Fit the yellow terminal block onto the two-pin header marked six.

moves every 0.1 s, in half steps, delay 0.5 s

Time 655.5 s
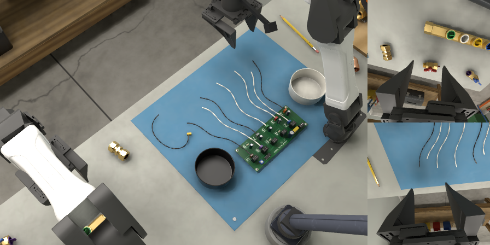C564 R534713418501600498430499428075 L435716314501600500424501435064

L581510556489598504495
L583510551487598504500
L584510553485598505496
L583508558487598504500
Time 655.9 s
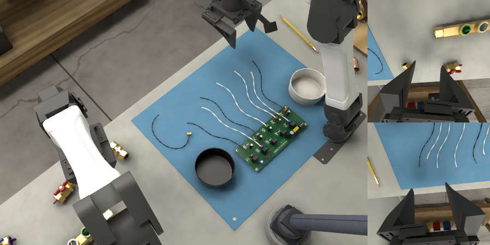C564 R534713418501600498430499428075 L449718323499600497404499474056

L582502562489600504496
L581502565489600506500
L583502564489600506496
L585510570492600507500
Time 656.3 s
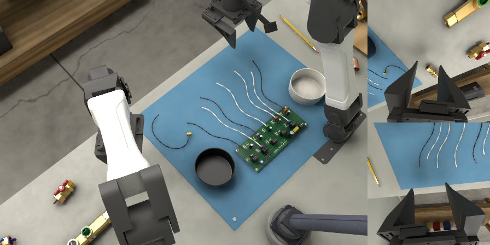C564 R534713418501600498430499428075 L462718331496600496402497517047

L587518577494602508495
L587530582496600508500
L587540582496600508497
L583550579496594508500
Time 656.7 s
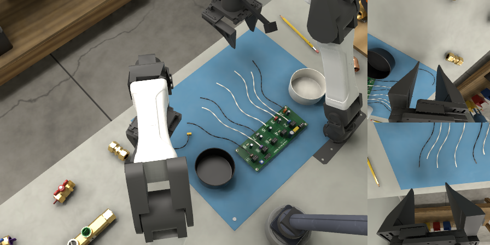C564 R534713418501600498430499428075 L475719340493600495418497558039

L577554572496584508500
L565552561498570507500
L551544549500552506500
L533530538500536506500
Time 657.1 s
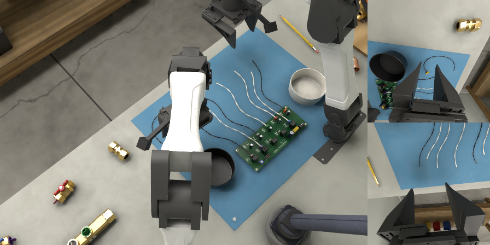C564 R534713418501600498430499428075 L489721349489599497451498587031

hold
L507510523503512503500
hold
hold
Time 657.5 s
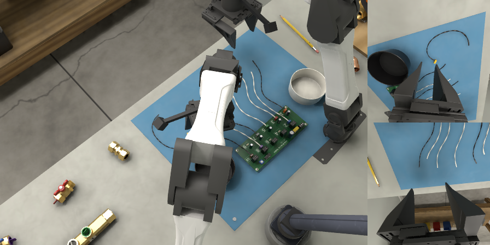C564 R534713418501600498430499428075 L501728356487599498486500599031

hold
hold
hold
hold
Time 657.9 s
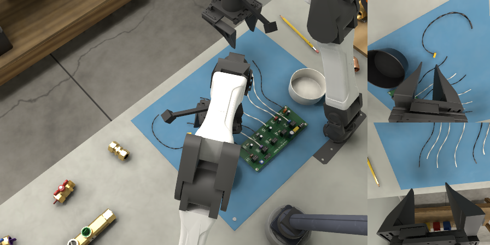C564 R534713418501600498430499428075 L503730358486599498495501600031

L489522512501504504500
L479538513499506504497
L471552515
L468562512498508507495
L466564506
L470558505496506508497
L476546503
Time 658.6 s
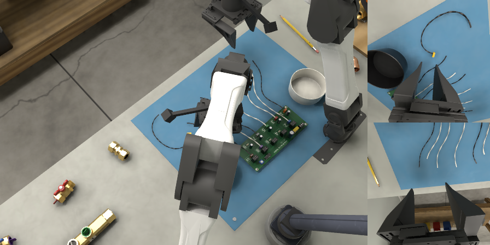C564 R534713418501600498430499428075 L503730359486599500496500600028

L482536502497504505500
hold
L485526498495502504500
hold
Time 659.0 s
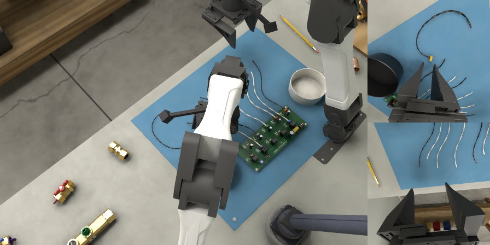C564 R534713418501600498430499428075 L500736360485599500499500600020

hold
hold
hold
hold
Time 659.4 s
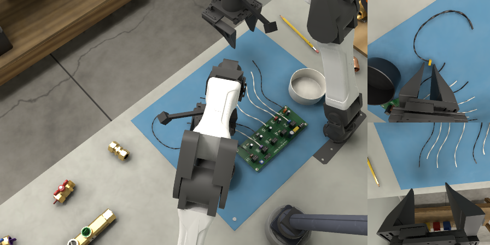C564 R534713418501600498430499428075 L500737360485599500500500600020

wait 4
L484522497495500504480
hold
hold
hold
R494498494499504504500 L492518488494488500500
R482492483500508515500 L503510476491464490500
R473488469501514523495 L510504465490438482500
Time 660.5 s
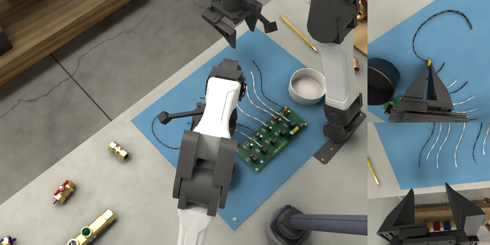C564 R534713418501600498430499428075 L500737360485599501500499600004

R471486455501522529500 L517496459488414474500
R470478444502524533497 L518492459487400471500
R467474441501526535500 L519490460487396471500
R466474439499526536497 L520492464484394469500
R469480441496526535500 L523498466482394470500
R471484440494526533496 L528500468478394471500
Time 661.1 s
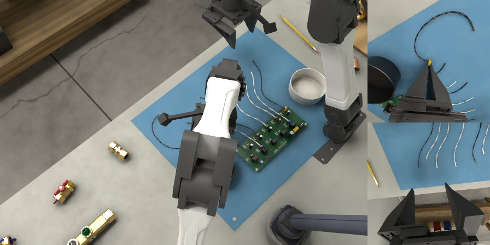C564 R533714416498600497429496430070 L500737359488599498489500599004

R471482440492526534500 L531502473476394472500
R470480438492524534497 L533500479475394472500
R470478438492524534500 L537498484472394471500
R470478438490524535497 L537498484468394472500
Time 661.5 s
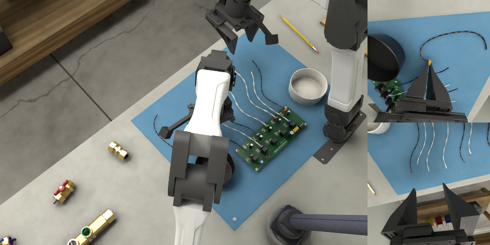C564 R531711408486599498423488437064 L502734355502600494450506586004

R472480438487524533500 L536498482464394472500
R472480438485522534497 L536486487463396470500
R474480437485522532500 L537462499467398468500
R474478437483520533496 L537448503466400467500
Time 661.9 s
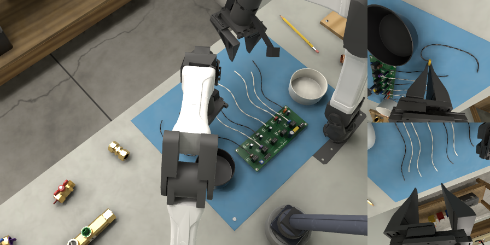C564 R530710400474597497419477446057 L504733352517598492419519556004

R473478435483520533500 L535442504462400466500
R473476435481520533497 L533438506460402465500
R473478435479518532500 L529436514460404465500
R474478437477518532496 L526434517457406463500
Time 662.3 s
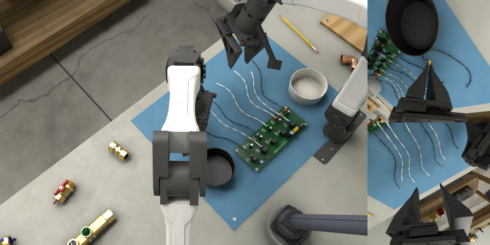C564 R528708392463593496418465455051 L507732351532595492407532514004

R474478437476518531500 L524430522457406463500
R474476437476516531497 L520424525454408462500
R475476434476516531500 L515422529454410460500
R475474434474514531496 L510420532453412458500
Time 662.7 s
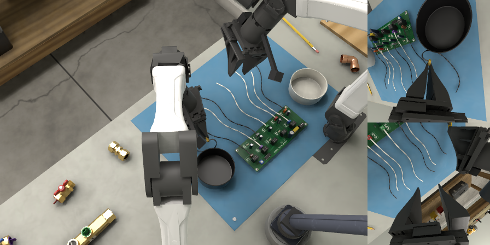C564 R527706384452587493420453464044 L510728353546589495414543471004

R477476434474512529500 L504420534451414459500
R480478437473510527500 L500424534454420460500
R484480442474508523500 L497430530459430463500
R488484449479506519497 L496436526467442468500
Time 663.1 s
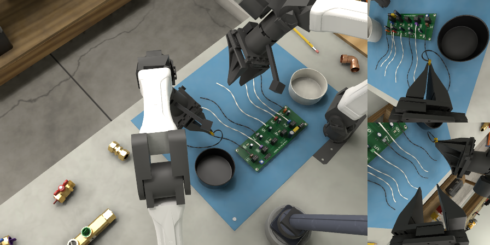C564 R525705376442581490423441474037 L512723354558581498439542433004

R492488461482504516500 L496446520475456474500
R495492470 L496456514
R498496480
R500498485494500506500
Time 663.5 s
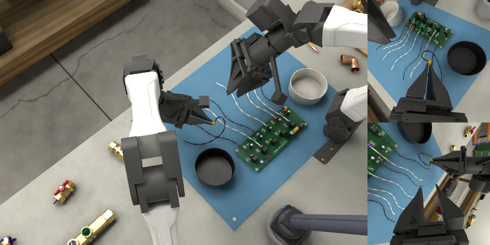C564 R523703367433573485429431483033 L512716358569572504474530408004

L497472503505494494500
R501498489497498503500
hold
R501498489
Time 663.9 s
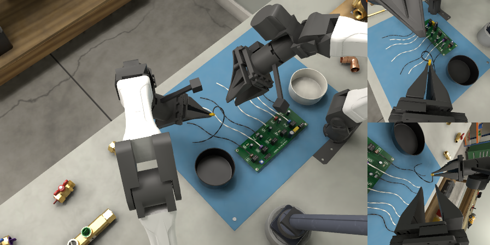C564 R523702362429568482433427489030 L511713360575566509495519402004

hold
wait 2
R487506498499502503500
R471514503501504504500
R458524501500504506500
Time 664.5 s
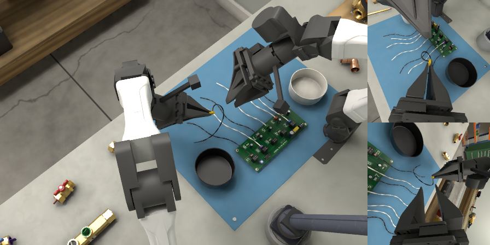C564 R522702362428567482434426490030 L511712360575565509497517402004

R449534499499504504497
R450542495
R456538493498504501500
R465530494
R474524496499502503497
R482522497498502501500
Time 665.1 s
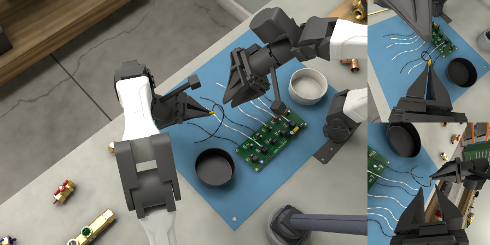C564 R519703361427565482435424490027 L511712360575565509497517402004

R487520498
R493518498
hold
R499516498499502496500
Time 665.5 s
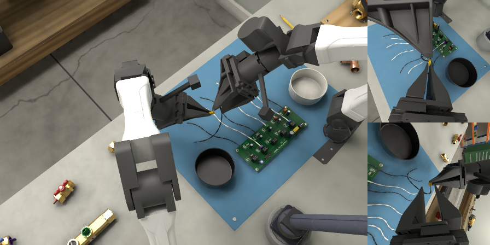C564 R514707360427565481435424491024 L511712360575565509497517402004

hold
hold
hold
hold
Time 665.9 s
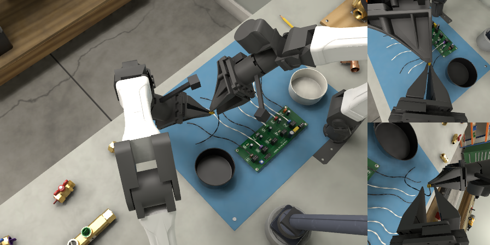C564 R513708360426564481436424491024 L511712360575565509497517402004

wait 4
R496502501501502502494 L503476501504498492500
R491492505502500506500 L507480502503498491500
R491490505502500508500 L509480503503500491500
L507482502
hold
hold
hold
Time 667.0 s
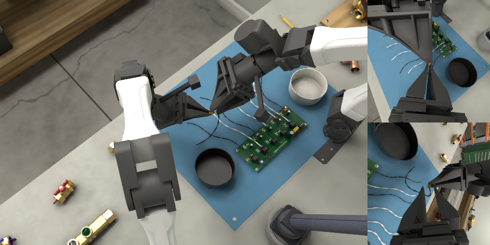C564 R513708360426565481436424491018 L511712360575565509497517402004

hold
hold
hold
hold
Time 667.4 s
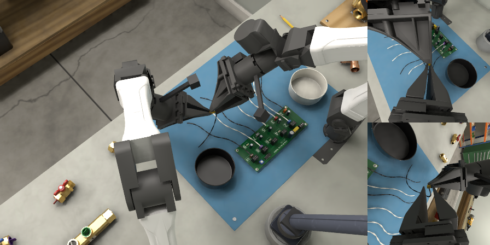C564 R512708360425564481437423490018 L512712360576564509497517402004

R496494501501500504482
hold
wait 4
L503486503503500495516
hold
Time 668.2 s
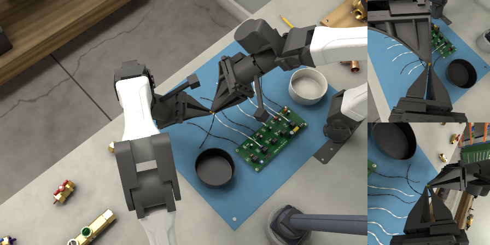C564 R512707360425563481437423490007 L512712360576564509497517402004

hold
hold
L503488501503500495503
R508494498502498499500 L493496498501500497500
R526494496502494493500 L477506493497502503504
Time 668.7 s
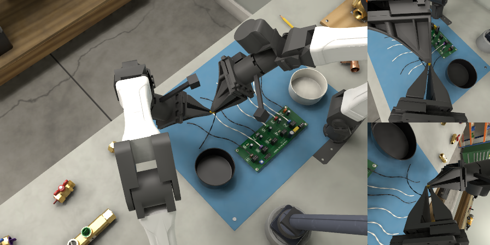C564 R512707360425564481437423490007 L512712360576564509497517402020

R554510491507486477500 L465510488497506505500
R585532484513476456500 L455508483500510508500
R608542483519466440500 L454500473508516512500
R619544486524458430500 L461490456516522516503
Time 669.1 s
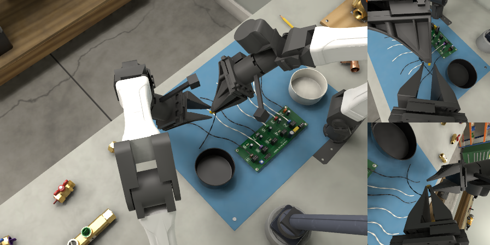C564 R512707360425564481437423490007 L512712360576564509497517402023

R626550488525452421500 L472488446518528517500
R632556488526446414500 L478486444521530519500
R632554486524440415500 L486484442526534521500
R628550487520436418500 L496484440532540523500
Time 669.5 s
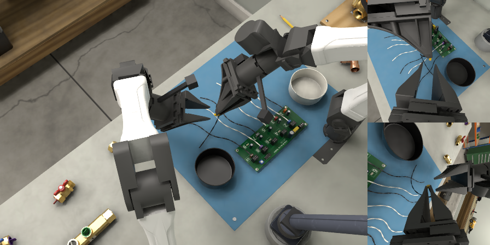C564 R517710359432571479431429486007 L509711359576564508495518402027

R618550490516440424500 L502486441532540523500
R608552491512444431500 L505490442527538521500
R592548494509454443500 L503492451522532518500
R570540497505464456500 L506494460517526514500
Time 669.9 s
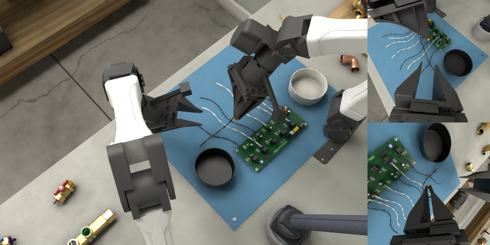C564 R530716357461589476417455466007 L505711355573568505485524404030

R544526499504474472500 L506494471512518511500
R527516500503484482500
hold
hold
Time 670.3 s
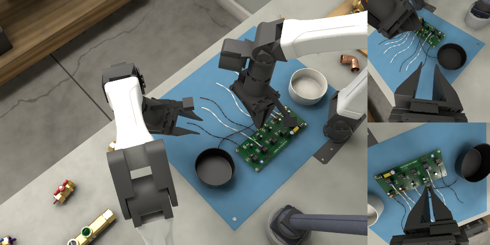C564 R545724354500597476419486443007 L505710348568573503469533411030

hold
hold
hold
hold
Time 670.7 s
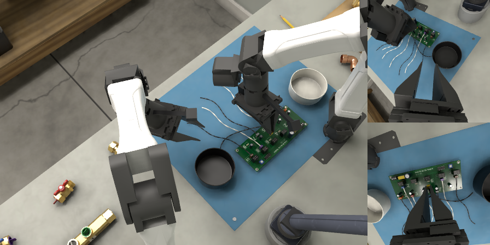C564 R550727353515596478424497435007 L506710345566575501462535414030

hold
R503512495499498498500
R495520491496502501500
R494528489
R496534489496502501500
R500532487
R501526489
R501518489
hold
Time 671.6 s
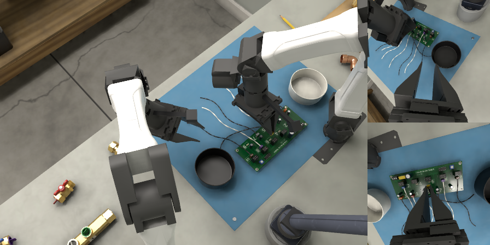C564 R550728353515597479425497434007 L506710345566575501461535415030

R503510491497502497500
hold
hold
hold
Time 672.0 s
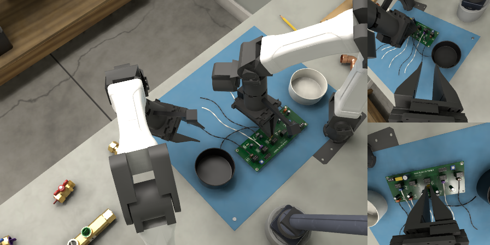C564 R550731352515597478425497434007 L506710345566575501461535415030

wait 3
R503508497
R504508499498500494500
R504510501
R504510501500500492500
R504510501
R504510499500500492500
R501512502
R500514500
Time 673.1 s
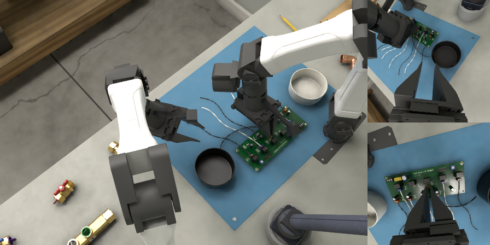C564 R550732352515597478425497434007 L506710345566575501461535415030

R496512501501500504500
R492514500504502511500
R490524503506500513500
R490536509510500512500
